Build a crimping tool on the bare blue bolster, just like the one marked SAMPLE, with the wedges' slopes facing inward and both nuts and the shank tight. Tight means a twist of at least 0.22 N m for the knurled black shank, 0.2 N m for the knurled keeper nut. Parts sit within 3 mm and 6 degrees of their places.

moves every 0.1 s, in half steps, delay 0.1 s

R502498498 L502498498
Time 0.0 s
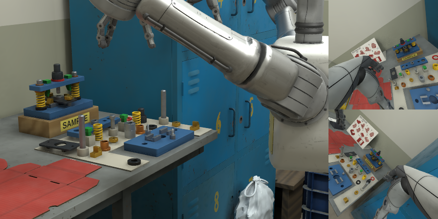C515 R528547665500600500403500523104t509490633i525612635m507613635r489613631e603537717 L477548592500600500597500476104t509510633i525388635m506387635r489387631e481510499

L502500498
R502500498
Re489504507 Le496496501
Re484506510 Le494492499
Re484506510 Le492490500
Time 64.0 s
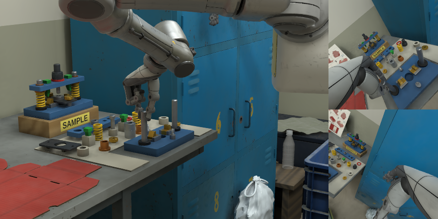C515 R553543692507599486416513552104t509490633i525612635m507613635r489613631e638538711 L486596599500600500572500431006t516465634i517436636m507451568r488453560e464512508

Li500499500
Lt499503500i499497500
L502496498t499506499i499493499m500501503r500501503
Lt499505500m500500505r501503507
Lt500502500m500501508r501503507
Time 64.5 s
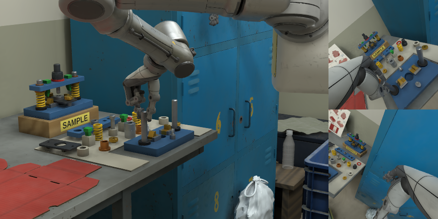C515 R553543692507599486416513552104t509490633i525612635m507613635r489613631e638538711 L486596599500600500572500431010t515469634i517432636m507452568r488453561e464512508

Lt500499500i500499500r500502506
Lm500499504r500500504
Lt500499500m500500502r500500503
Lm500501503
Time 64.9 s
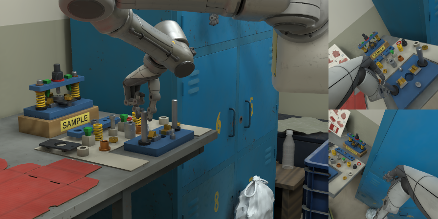C515 R553543692507599486416513552104t509490633i525612635m507613635r489613631e638538711 L486596599500600500572500431014t515470634i517428635m507452576r489456570e464511508

Lt499504501i500495502m499502507
Lt497516503i502482503m499497524
Lt495527502i505469501m498474546
Lt495530499i505469498m499448549
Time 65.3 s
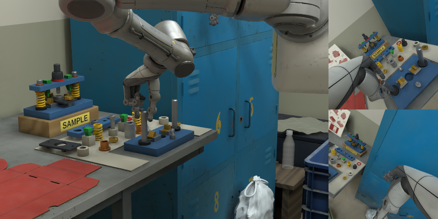C515 R553543692507599486416513552104t509490633i525612635m507613635r489613631e638538711 L486596599500600500572500431030t513480636i518415638m506453595r489456571e464511508

Lt496524496i507480497m500441529
Li505491498m502465508
Li503497499m502481500
hold
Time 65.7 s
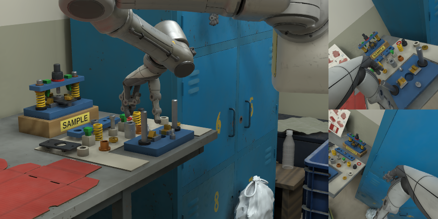C515 R553543692507599486416513552104t509490633i525612635m507613635r489613631e638538711 L486596599500600500572500431101t509509633i525390636m506394635r489456571e464511508

hold
L487488499500498500500t501496501i500499500m500502500
L473480500500496502500t501493501i500502500m500507500
L456490504500494502500t502490501i500506500m500510500
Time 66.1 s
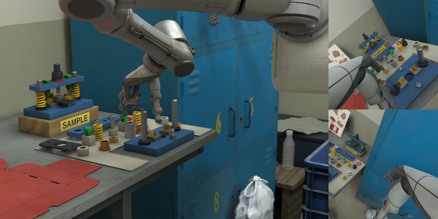C515 R553543692507599486416513552104t509490633i525612635m507613635r489613631e638538711 L483595599500600500573500432102t509507634i525390636m507389636r489456571e465509507

L444506504502494502500t502490500i500509500m500511500e503498495
L438514506502494502500t502491500i500509500m500510500
L435516504500492502500t502491500i500510500m500510500
L435516504501492504500t502490500i500510500m500510500
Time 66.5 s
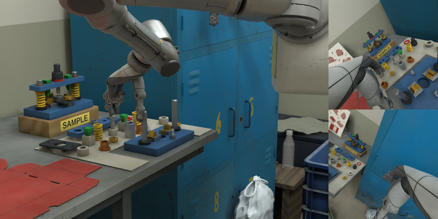C515 R553543692507599486416513553104t509490633i525612635m507613635r489613631e637538711 L471596600499600500576501435077t511495634i525401636m507403636r489456571e465510506

L438516506503492503500t502490500i500509500m500511500
L438516506503492503500t502491500i500509500m500510500e498516502
L437518504503492503500t500497500i500504500m500505500e497512507
L435516504503492503500t500498500i500504500m500503500e500512508
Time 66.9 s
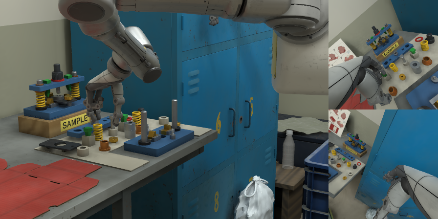C515 R553543692507599486416513552104t509490633i525612635m507613635r489613631e638538711 L457600602498600501580502440052t513483634i525414636m507416636r489456571e464513506

L438516506503492503500t500501500
L438520506502492502500t500495499i500504499m500504499r500500499
L436514506503492503500t500498500m500501500r500500501
L437516504503494503500t500496500i500503500m500502500r500500501e497518513
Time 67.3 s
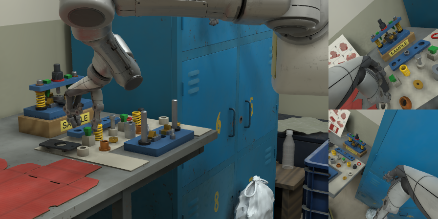C515 R553543692507599486416513553104t509490633i525612635m507613635r489613631e637538711 L444604604497600502583504444049t513482634i525417636m507418635r489456571e464516507

L437516504503494503500t500501500i501500500m500499500e498512519
L437516504503492503500t500501500m500499500e498518521
L440518505500492502500t500501500i500499500
L450518505500494502500
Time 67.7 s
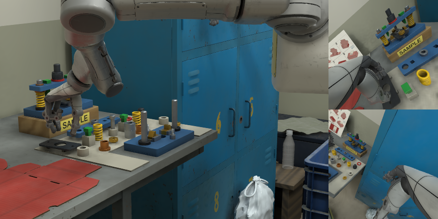C515 R553543692507599486416513552104t509490633i525612635m507613635r489613631e638538711 L430608605495600503586506449046t514480634i526418635m507419635r489456572e464519511

L462518502503494503500
L479510498
hold
hold
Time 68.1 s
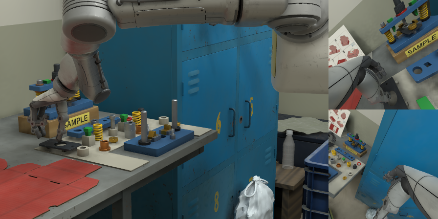C515 R553543692507599486416513552104t509490633i525612635m507613635r489613631e638538711 L421612606494600503588507452047t513481634i525418635m507418635r489456572e464523513

hold
hold
hold
hold
L502510498
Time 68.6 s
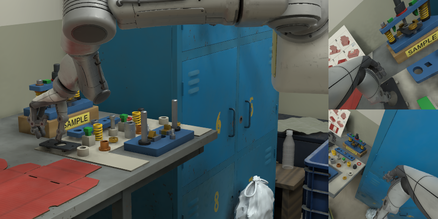C515 R553543692507599486416513552104t509490633i525612635m507613635r489613631e638538711 L421612606494600503587507452047t513481634i525418635m507418635r489456572e464523513

L502520498
L502520498
L502516500
L504510499
